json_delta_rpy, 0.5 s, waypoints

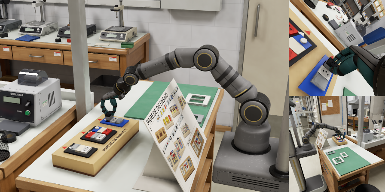R 663 -2 99, 3 -6 -100, 100 -9 4, 19, tips 13 22 104, 18 53 105, 4 54 105. Base. Camera 12 1375 793, 31 -87 -38, -94 -33 0

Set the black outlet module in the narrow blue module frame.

{"arm": {"position": {"x": -0.2, "y": 0.2, "z": -8.0}, "rotation": {"roll": -0.1, "pitch": -0.2, "yaw": -0.2}, "grip": 0.06, "thumb": {"thumb_x": 0.9, "thumb_y": 10.3, "thumb_z": -2.5}, "index": {"index_x": -0.5, "index_y": -7.4, "index_z": -2.1}, "middle": {"middle_x": 0.1, "middle_y": -3.4, "middle_z": -1.1}}, "base": {"forward": -0.5, "left": 0.1, "turn_left": 0.0}}
